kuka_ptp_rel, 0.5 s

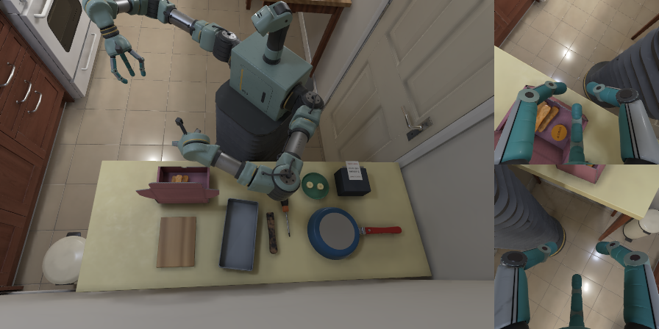R joints 107 81 -80 99 -96 119 -143, 395 -394 228, 11 53 -84, 67 -67 -33, 68, tips 0 -42 147, 36 21 147, -36 21 147. L joints 100 24 -85 96 -83 86 -119, 442 -34 184, -22 -50 -84, -93 -16 34, 36, tips 0 26 146, 22 -13 146, -23 -13 146. Torso joints 302. Base. Camera 705 379 1079, -36 -20 -91, -66 74 10

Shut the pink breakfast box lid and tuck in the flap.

R: PTP_REL {A1 -0.01, A2 0.02, A3 -0.02, A4 -0.07, A5 -0.01, A6 0.01, A7 -0.09}
R: GRIP(68.0)
L: PTP_REL {A1 0.01, A2 -0.07, A3 -0.01, A4 -0.05, A5 -0.01, A6 0.00, A7 0.01}
L: GRIP(36.6)
SET_base({forward 2.5, left -36.2, turn_left 8.12})
